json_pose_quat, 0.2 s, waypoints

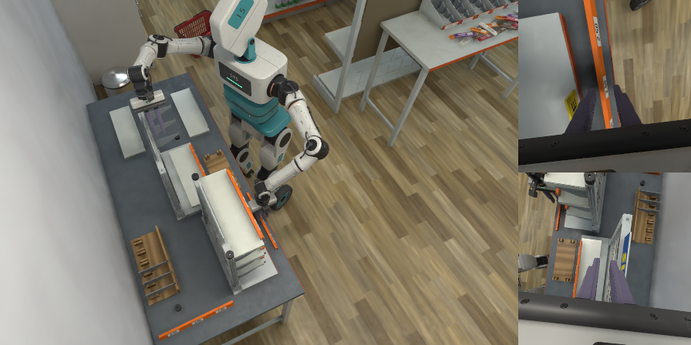R 573 -24 498, 13 32 -94, 92 -40 -1, 20. L 415 413 48, 0 0 -100, -92 39 0, 36. Base. Camera 1017 956 1709, -40 -37 -84, -67 74 -1
{"right": {"position": [0.573, -0.024, 0.498], "rotation": [0.099, -0.824, -0.540, -0.144], "gripper": 0.020}, "left": {"position": [0.415, 0.413, 0.048], "rotation": [0.001, -0.554, 0.832, 0.000], "gripper": 0.036}, "base": [0.000, 0.000, 0.000]}

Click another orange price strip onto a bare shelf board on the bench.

{"left": {"position": [0.417, 0.411, 0.028], "rotation": [-0.001, -0.554, 0.832, 0.002]}}
